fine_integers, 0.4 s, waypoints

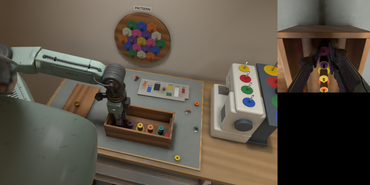R 517 -87 68, 1 0 -100, 100 0 1, 19. Base. Camera 70 -277 788, 64 15 -76, 23 -97 0
51715,-8692,6750,22155,22211,94,1949,0,0,0

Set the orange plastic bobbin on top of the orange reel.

51793,-8756,7145,22155,22211,94,3621,-8,-7,0
